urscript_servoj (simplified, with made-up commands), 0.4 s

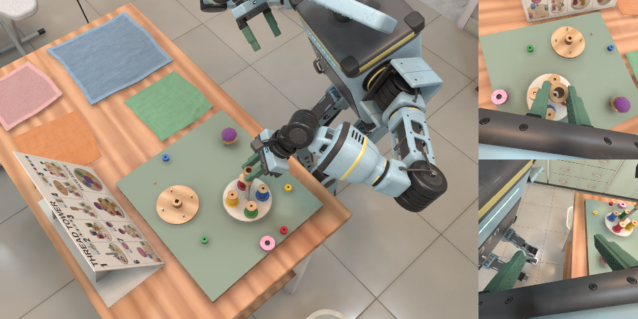R joints 101 32 -33 123 -61 89 -30, 326 -61 274, -21 74 -64, 83 48 28, 110. L joints 136 62 -89 113 -96 74 38, 552 284 200, 57 -15 -81, -26 -97 0, 26. Torso joints 416. Base. Camera 816 772 1202, -22 -46 -86, -90 43 0
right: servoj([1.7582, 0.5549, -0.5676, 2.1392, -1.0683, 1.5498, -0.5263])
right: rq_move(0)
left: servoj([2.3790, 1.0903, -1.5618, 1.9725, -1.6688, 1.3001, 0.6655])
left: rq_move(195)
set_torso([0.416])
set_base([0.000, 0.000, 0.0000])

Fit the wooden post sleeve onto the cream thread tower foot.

left: servoj([2.3589, 1.0985, -1.5680, 1.9871, -1.6895, 1.2820, 0.6742])
left: rq_move(214)
